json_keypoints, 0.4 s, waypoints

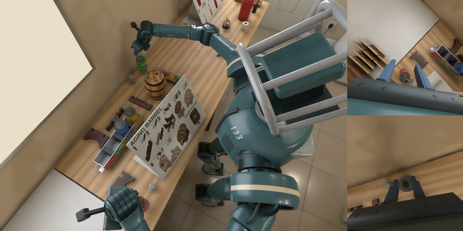R 587 -511 978, 41 -21 -89, -47 -88 -1, 32. L 492 303 1075, 42 8 -91, 16 -99 -1, 50. Base. Camera 265 305 1766, 8 -47 -88, -99 -12 -3
{"right": {"points": [537.7, -485.6, 1084.4, 599.5, -488.3, 978.4, 575.1, -534.1, 978.0]}, "left": {"points": [441.7, 293.6, 1183.2, 497.6, 268.4, 1074.1, 486.2, 337.9, 1075.0]}, "base": [0.0, 0.0, 0.000]}

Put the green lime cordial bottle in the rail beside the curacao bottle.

{"right": {"points": [537.5, -485.6, 1085.3, 592.1, -502.3, 979.3, 582.5, -520.2, 979.1]}, "left": {"points": [441.2, 293.5, 1182.7, 497.1, 268.3, 1073.6, 485.7, 337.8, 1074.5]}, "base": [0.1, -0.2, 0.000]}
